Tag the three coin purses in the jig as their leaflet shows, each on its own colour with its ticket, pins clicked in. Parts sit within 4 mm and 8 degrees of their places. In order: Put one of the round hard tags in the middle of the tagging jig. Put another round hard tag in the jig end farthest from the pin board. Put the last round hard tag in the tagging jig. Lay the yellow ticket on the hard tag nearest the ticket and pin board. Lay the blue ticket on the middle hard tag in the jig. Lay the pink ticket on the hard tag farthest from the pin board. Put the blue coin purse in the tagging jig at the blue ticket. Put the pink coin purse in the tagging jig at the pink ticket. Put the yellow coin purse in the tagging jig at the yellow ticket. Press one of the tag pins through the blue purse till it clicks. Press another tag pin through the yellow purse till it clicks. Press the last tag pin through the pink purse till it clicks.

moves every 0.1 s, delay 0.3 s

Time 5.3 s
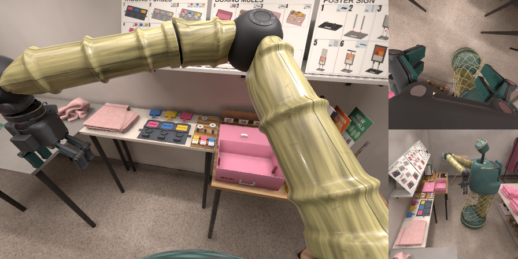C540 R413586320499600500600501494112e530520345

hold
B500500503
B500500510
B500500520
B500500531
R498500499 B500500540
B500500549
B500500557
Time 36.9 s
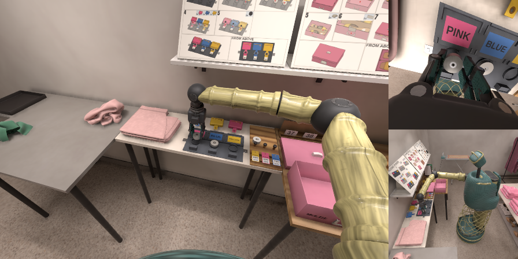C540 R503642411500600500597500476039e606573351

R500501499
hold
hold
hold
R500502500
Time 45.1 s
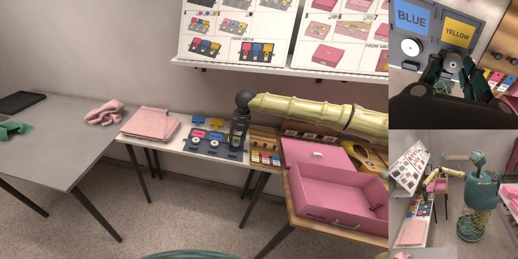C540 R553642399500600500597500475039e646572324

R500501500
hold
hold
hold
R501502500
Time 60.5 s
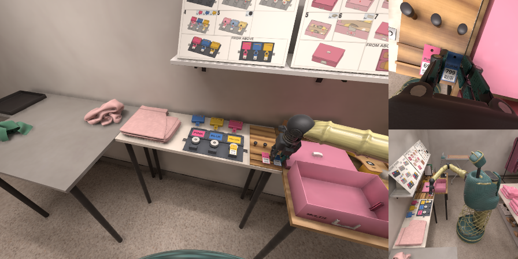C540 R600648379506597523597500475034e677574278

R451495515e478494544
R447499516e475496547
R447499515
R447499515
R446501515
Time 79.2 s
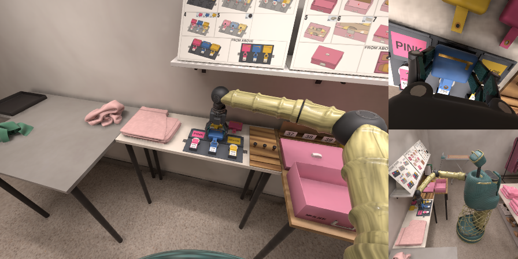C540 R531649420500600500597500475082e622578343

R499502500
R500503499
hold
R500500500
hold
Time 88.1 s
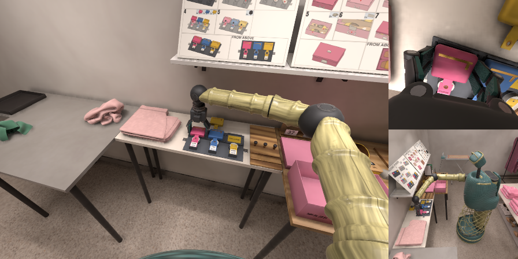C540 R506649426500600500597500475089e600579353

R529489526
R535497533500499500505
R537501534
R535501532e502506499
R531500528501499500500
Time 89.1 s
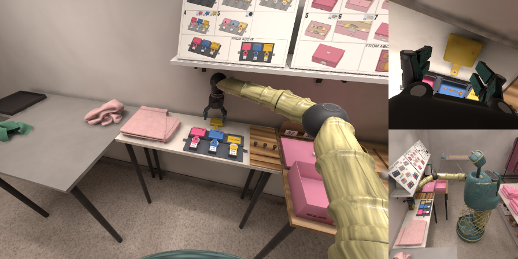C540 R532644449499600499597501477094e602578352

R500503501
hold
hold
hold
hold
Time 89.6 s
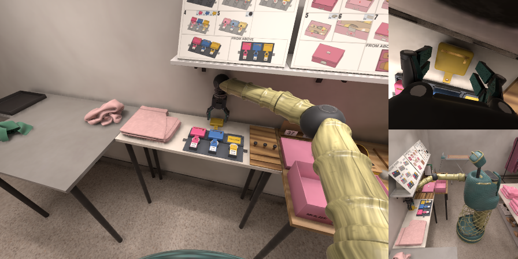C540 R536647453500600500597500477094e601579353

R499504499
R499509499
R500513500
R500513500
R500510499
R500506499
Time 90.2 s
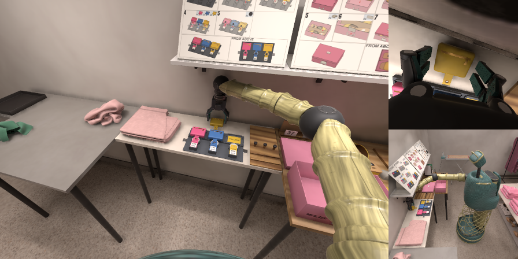C540 R535649453500600500597500477094e601580353

R500503500
hold
hold
R499499500500500500483
hold
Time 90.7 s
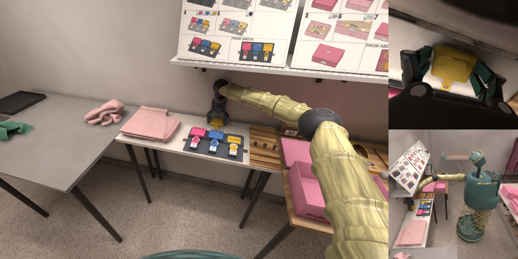C540 R536654453500600500597500477094e601583353

hold
hold
hold
R500500499500500500493
R500500499500500500504
hold
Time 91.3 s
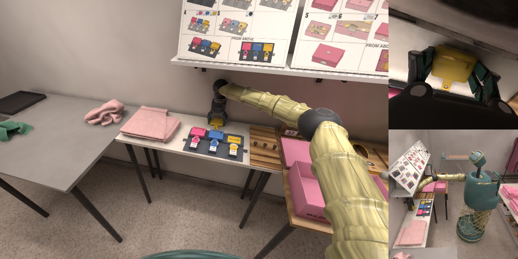C540 R535653453500600500597500477082e600583353

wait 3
R500494500
R500486499
R502475495
R506469488
R513475474
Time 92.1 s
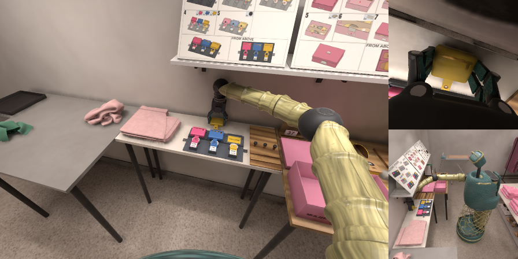C540 R536652453500600500597500477082e601582353

R520488461
R523497454499501500500e547500476
R523499453
R521500456
R519500459498501500500
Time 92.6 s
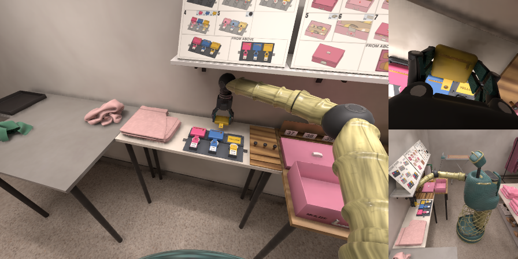C540 R542641440500600501597500477082e614575347

R517502464
R515504471
R510509480
R505513488
R502512494
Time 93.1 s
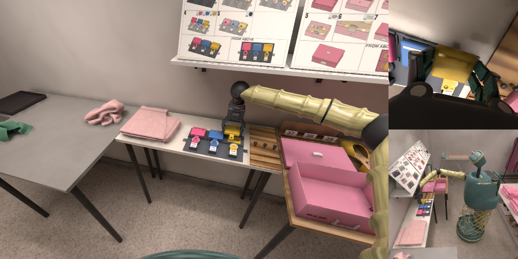C540 R553641418500600500597500475082e635575334

R500507498
R500503499
hold
hold
hold
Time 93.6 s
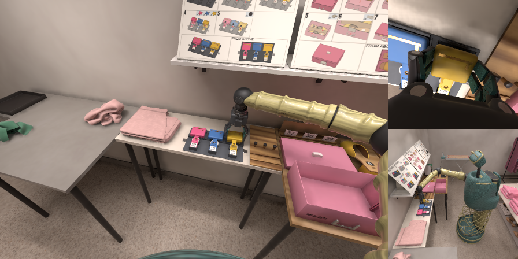C540 R555647413500600499597500475082e640576330

hold
R499502500
R500504501500501500500
R500506500
R500506500
R499505500e501506500
R499504500
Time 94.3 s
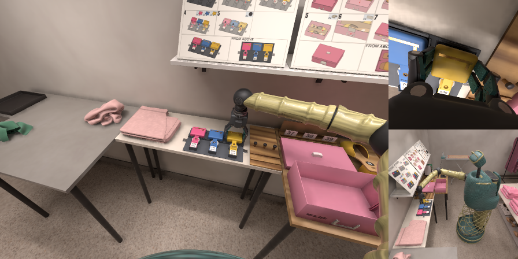C540 R555648413500600499597500475082e640577330

hold
hold
hold
R499500499500500500510
R500500500500500500507
R500500500
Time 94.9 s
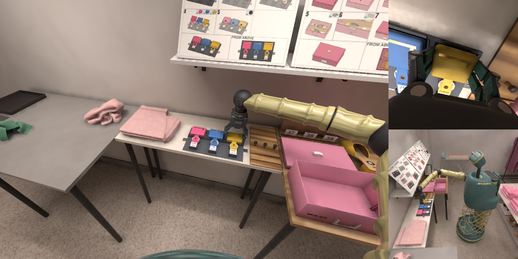C540 R555649414500600500597500475082e640578330

hold
hold
hold
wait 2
R500499500
R500493500
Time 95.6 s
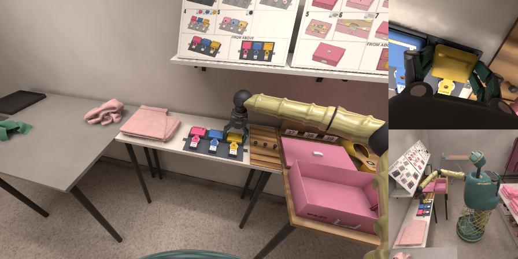C540 R555649413500600500597500475089e640578330

R501487499
R507479496
R517475492
R530483487
R538495484500500500460
R537501485500500500460e526503473
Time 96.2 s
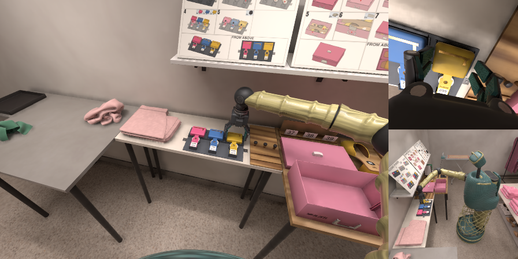C540 R557644413500600500597500475089e641575329

R531501486500500500460e521504477
R524500489500499500473e517502480
R519499492
R513500495
R507500497
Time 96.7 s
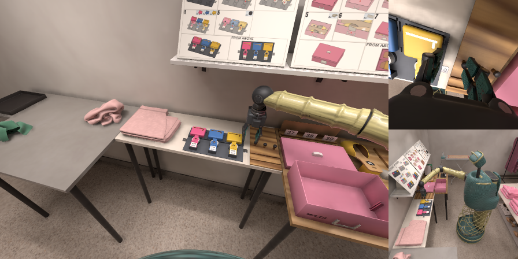C540 R574641405500600500597500475047e654574316

R502500498
hold
R500500499
hold
hold
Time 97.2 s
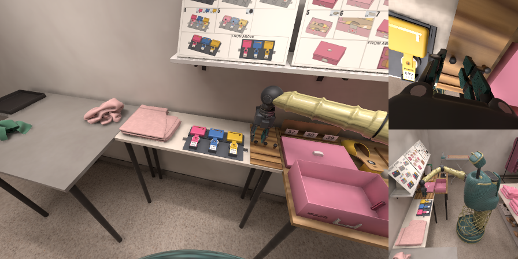C540 R581639403500600500597500475040e658573311

hold
R499503500500500500484e499497502
R499507499
R499509499
R500510499
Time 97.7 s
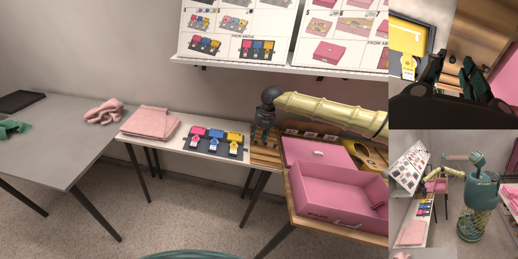C540 R581640402500600500597500475040e658573311

R500507500
R499505499
hold
hold
R500499500500501500490
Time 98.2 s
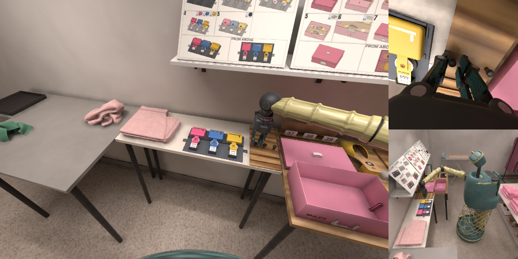C540 R581647402500600500597500475024e658576311

hold
R499500500
R499500500
R499500500500499500493
hold
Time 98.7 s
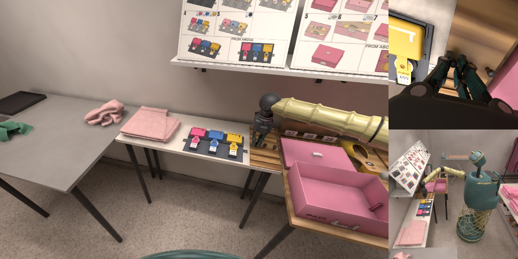C540 R581647402500600500597500474015e658576311

hold
hold
R500496500
R500492500
R499488500
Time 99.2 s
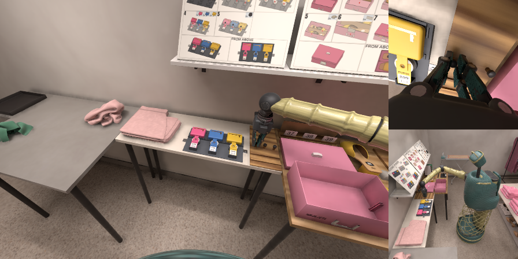C540 R581647402500600500597500475014e658576311

R499488500
R500490500
R500494500
hold
hold
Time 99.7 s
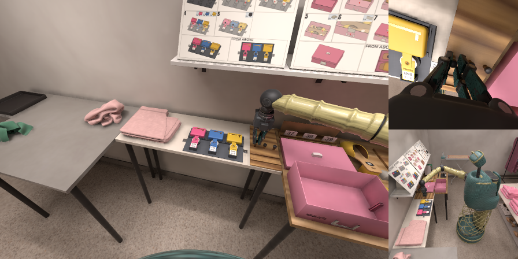C540 R581642402500600500597500475014e658574311

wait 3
R496495500
R491491500
R478492500
R464497501e484500519
R453499503e477501526
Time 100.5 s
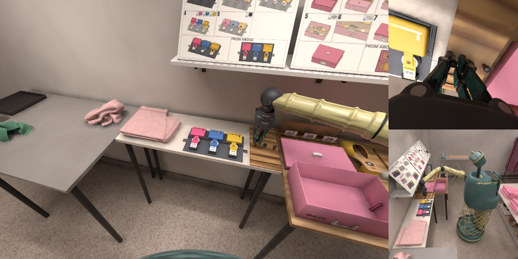C540 R580641402500600500597500475014e658573311

R449499503e474500528
R448498503e473499528
R449500502e471500528
R451501502e471501526
R454501502
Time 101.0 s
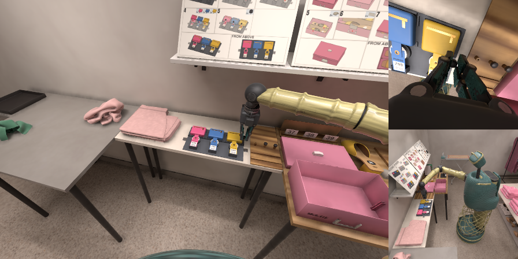C540 R561637403500600500597500475014e648570321

R461499502
R467499501
R474502501
R481504501
R490506500
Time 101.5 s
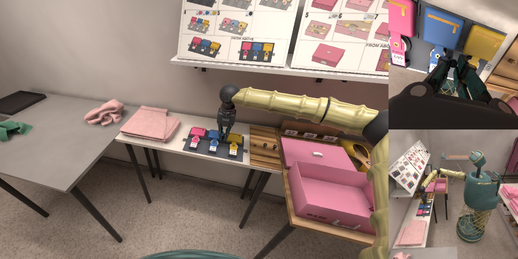C540 R535638404500600500597500475014e633571335

R496506499
hold
hold
hold
hold
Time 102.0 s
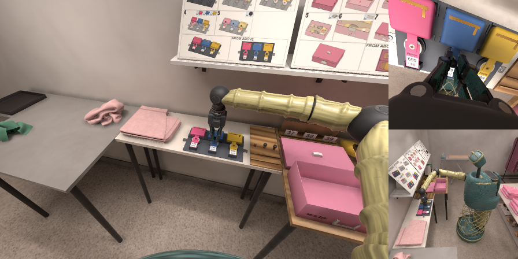C540 R527640405500600500597500475014e627572339

hold
R500502500
R500505500
R499506500
R499506500
R500505500
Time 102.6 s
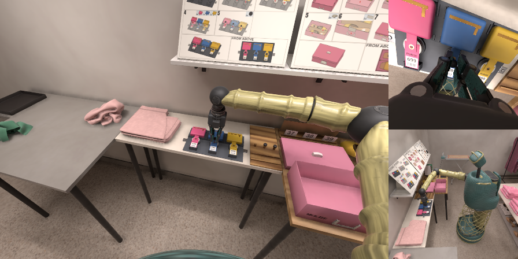C540 R527641405500600500597500475014e627572339

R500506500e500505500
R500507500e499507501
R500509500
R500510500
R500512499
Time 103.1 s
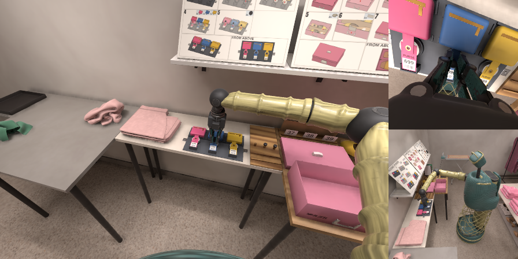C540 R527643405500600500597500475014e627573340

R500513500
R500513500
R500511499
hold
hold
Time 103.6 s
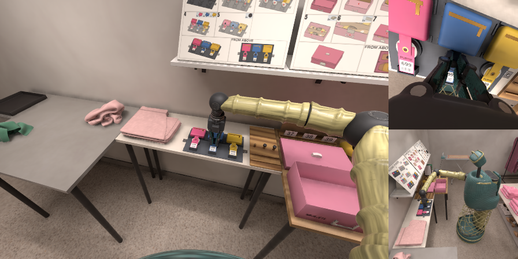C540 R527648405500600501597500475014e627577340

R500506499
R500502499
R500499499
R500497499
R500496500
hold
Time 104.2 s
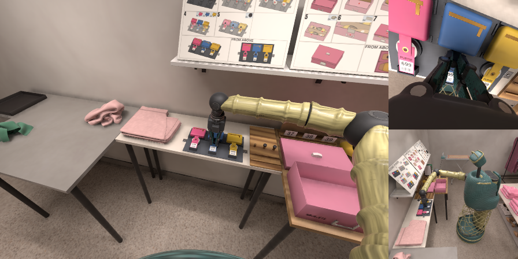C540 R527648405500600501597501475013e627576340

hold
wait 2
R499502499
R499503499
R499502500
R499500500500500500526
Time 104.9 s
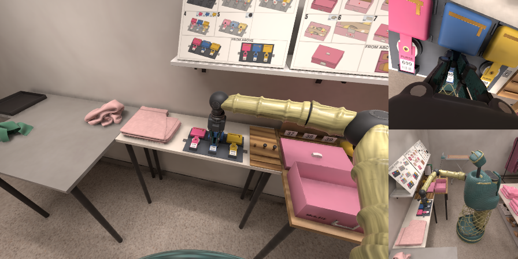C540 R527647405500600500597500475013e627576340

hold
R500500500
hold
R500499500
R500494500
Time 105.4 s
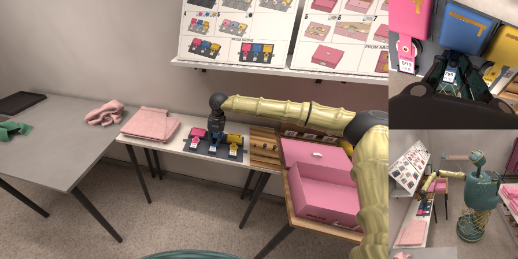C540 R526648405500600500597500475036e627576340

R502488500
R514486498
R528488497
R542493496e528498479
R549498496e533502474
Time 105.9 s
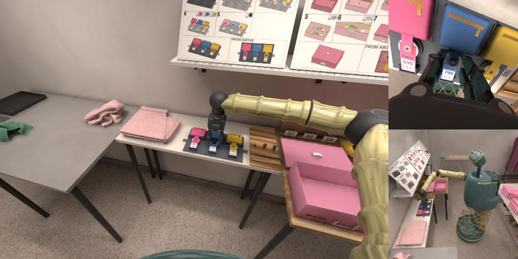C540 R527645405500600500597500475040e627575339

R552501495e533502472
R552500495e532500471
R553500495e531502470
R553500495e527501471
R550501495e525501472
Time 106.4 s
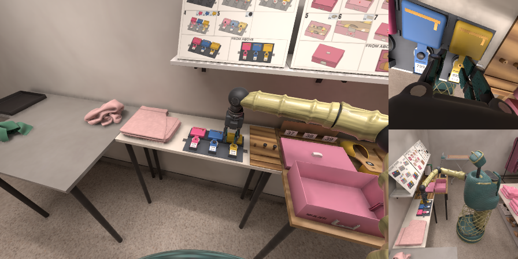C540 R549641403500600501597501475040e642573327

R546501496e521502474
R540498497e517497478
R534501496e514501481
R527498498e510500486
R520501498
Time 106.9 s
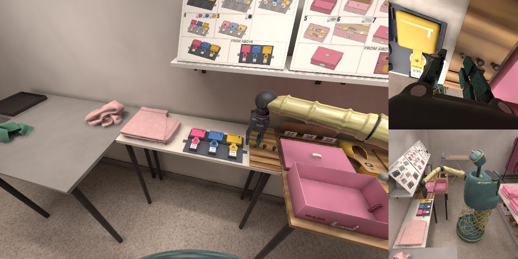C540 R577643400499600501597501475040e657574311

R513499499
R508499499
hold
R501500500
hold
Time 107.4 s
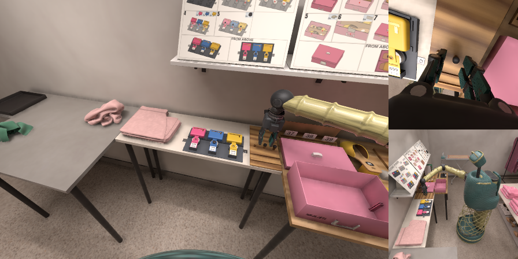C540 R591642399500600500597500475040e663574303

hold
hold
R500503500500501500484
R500506501
R500509500
R500510500
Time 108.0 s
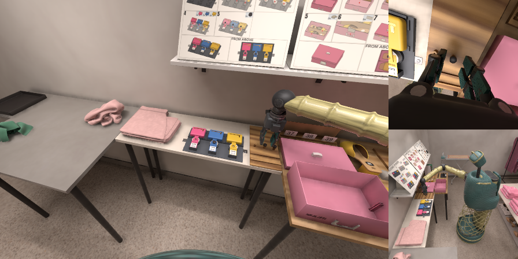C540 R592642399500600500597500475040e664574303

R500507500
R499504500
hold
hold
R499499500500500500490
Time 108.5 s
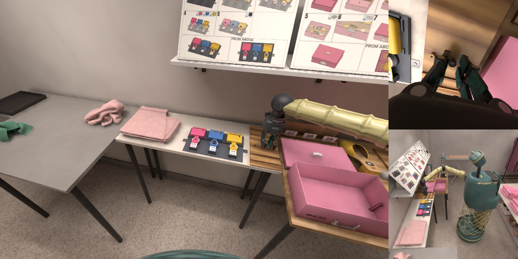C540 R593646399500600500597500474024e663575303

hold
R500500500
hold
R500500499500500500493
hold
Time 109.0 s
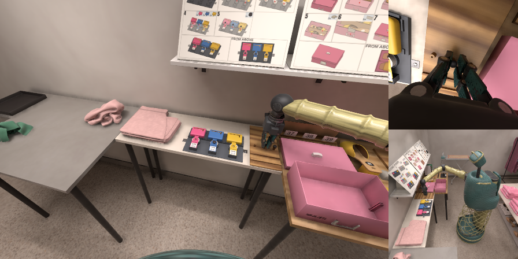C540 R593647399500600500597500474015e663575303

hold
hold
R499496500
R499492500
R499488500
R500488500
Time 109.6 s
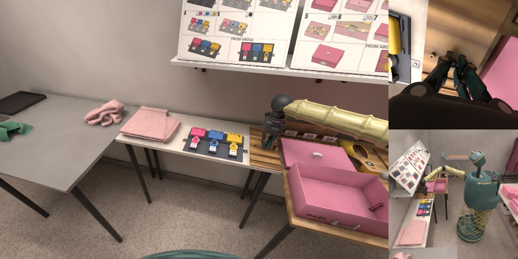C540 R593647399500600500597500474014e664575303

R500491500
R499494500
hold
hold
hold
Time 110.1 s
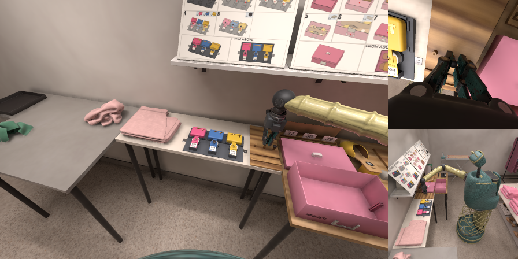C540 R593642399500600500597500474014e664573303

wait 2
R497495500
R492491499
R478492499e493499510
R465497499e488501517
R455500500e483501524
R451499500e480498526
